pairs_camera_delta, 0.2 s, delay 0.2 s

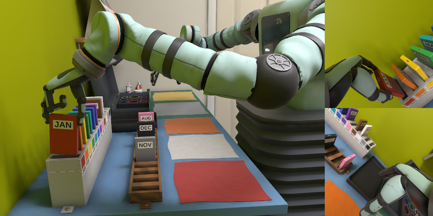R 15 -100 1055, 3 97 25, -100 5 -4, 81, tips 13 -10 103, 18 89 104, 3 90 105. L -202 23 547, -8 96 25, 100 6 7, 34, tips 11 -6 104, 12 -69 105, 5 -38 52. Base. Camera 345, -3 -97 -25

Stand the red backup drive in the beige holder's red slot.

R: position x=+0 y=+0 z=+0 thumb thumb_x=+0 thumb_y=+0 thumb_z=+0 | L: position x=+2 y=+8 z=+3 rotation rx=+0.4 ry=+0.0 rz=-0.3 grip=-15 thumb thumb_x=+1 thumb_y=-22 thumb_z=-3 index index_x=+2 index_y=+22 index_z=-4 middle middle_x=+0 middle_y=+0 middle_z=+0
